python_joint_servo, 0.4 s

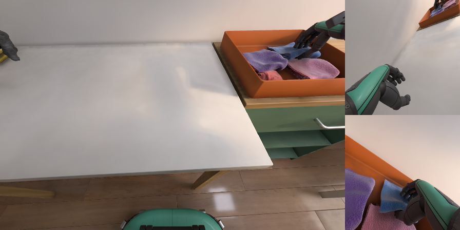R joints 120 70 -96 74 78 -38 18, 731 -497 847, 32 -3 -95, 94 -11 32, 39, tips 15 20 124, 21 74 125, 4 74 125, -13 72 122, -29 72 110. L joints 14 80 39 106 103 -79 -18, 516 403 927, 12 -9 -99, -84 52 -15, 40, tips 15 -20 124, 21 -74 125, 4 -74 125, -13 -75 122, -28 -77 109. Torso joints 79. Base. Head 0 32. Camera 247 0 1084, 59 0 -81, 0 -100 0
right.servo_j([2.097, 1.227, -1.679, 1.297, 1.363, -0.667, 0.306])
right.gripper.move(0.039)
right.move_thumb(0.015, 0.020, 0.124)
right.move_index(0.021, 0.074, 0.125)
right.move_middle(0.004, 0.074, 0.125)
right.move_ring(-0.013, 0.072, 0.122)
right.move_little(-0.029, 0.072, 0.110)
left.servo_j([0.240, 1.388, 0.676, 1.851, 1.799, -1.377, -0.310])
left.gripper.move(0.040)
left.move_thumb(0.015, -0.020, 0.124)
left.move_index(0.021, -0.074, 0.125)
left.move_middle(0.004, -0.074, 0.125)
left.move_ring(-0.013, -0.075, 0.122)
left.move_little(-0.028, -0.077, 0.109)
torso.move(0.079)
base.move(0.000, 0.000, 0.000)
head.move(-0.001, 0.559)

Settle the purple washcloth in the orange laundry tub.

right.servo_j([2.099, 1.225, -1.676, 1.294, 1.366, -0.671, 0.302])
right.gripper.move(0.038)
right.move_ring(-0.012, 0.074, 0.122)
right.move_little(-0.028, 0.076, 0.109)
left.move_thumb(0.015, -0.019, 0.124)
left.move_middle(0.004, -0.075, 0.125)
left.move_little(-0.028, -0.076, 0.109)
